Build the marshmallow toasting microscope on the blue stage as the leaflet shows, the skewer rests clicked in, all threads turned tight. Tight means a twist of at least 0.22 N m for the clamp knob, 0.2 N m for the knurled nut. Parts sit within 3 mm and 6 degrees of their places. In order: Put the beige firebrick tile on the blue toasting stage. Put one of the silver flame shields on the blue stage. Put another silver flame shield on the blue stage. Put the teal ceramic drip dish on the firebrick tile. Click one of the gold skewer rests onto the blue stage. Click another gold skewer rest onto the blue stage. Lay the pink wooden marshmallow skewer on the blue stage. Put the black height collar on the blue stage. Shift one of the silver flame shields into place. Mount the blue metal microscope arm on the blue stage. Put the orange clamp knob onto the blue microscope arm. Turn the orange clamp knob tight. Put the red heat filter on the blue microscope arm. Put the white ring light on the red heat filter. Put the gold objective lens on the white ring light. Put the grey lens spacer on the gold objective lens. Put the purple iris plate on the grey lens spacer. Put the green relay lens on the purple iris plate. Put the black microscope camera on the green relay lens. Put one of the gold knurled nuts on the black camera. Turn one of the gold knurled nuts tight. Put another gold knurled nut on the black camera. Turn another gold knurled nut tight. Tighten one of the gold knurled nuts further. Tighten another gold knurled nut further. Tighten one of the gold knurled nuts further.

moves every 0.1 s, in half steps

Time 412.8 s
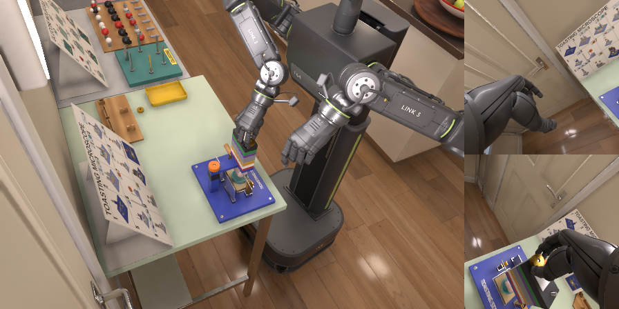C549 R527697432501600501429502430019t512523605i520555605m505554605r492535548l482534544e508616507 L547654382500600500584500554033t513492605i512430605m505463562r491466556l482468550e637636384

R502498501500638504500e556520408
R502498501501612503500t502517495i499494498m500495498r499501499l500501499
R501498503501572503500
hold
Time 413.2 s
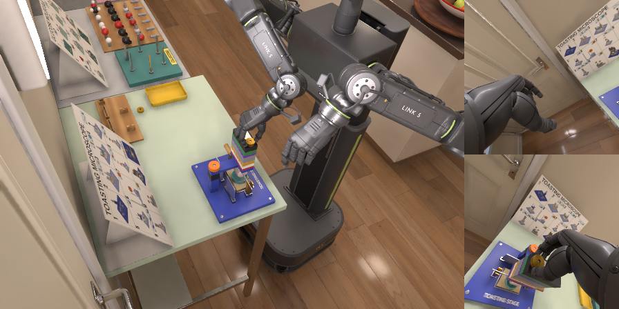C549 R527697432500600500402500479019t510522605i520554605m506554605r491536547l482535543e515619496 L547654381500600500584500554033t513492605i512430605m505463562r491466556l482467550e637636384

hold
hold
Rt505517495
R501498503
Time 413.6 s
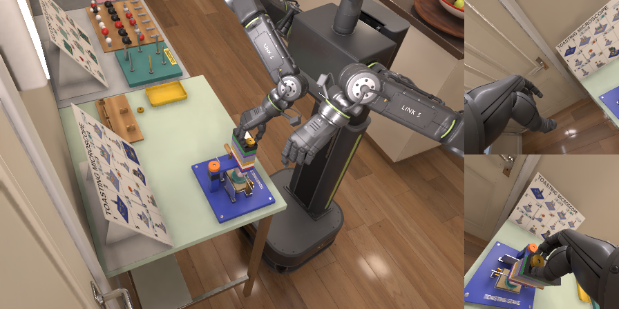C549 R527697432500600500402500482019t511523605i520554605m506554605r491536547l482535543e516619494 L547654382500600500584500554033t513492605i512430605m505463562r491466556l482467550e637636384

Rt502508498i499498499m500497499
R501498503501500498500t499500500i500499500m500501500
R502498501501474498500t499499500i500501500
R502498501501434498500t500499500i500502500m500502500e468492539
